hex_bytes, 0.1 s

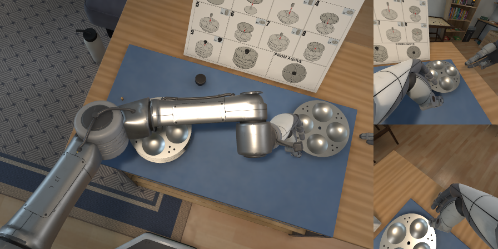R 502 967 248, -57 76 31, 79 61 -4, 23, tips 15 31 134, 25 70 135, 7 70 135, -11 43 71. L 308 958 227, 54 77 -34, -30 -21 -93, 21, tips 14 -24 134, 16 -77 136, 7 -47 80, -11 -44 71. Base. Camera 1039, 0 96 28, 100 0 0

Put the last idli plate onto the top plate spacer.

800800800800800800C718008008008008008008008008008008008007EF7FE8107F48057F4CB1800800800800800800800800800800800800800800800
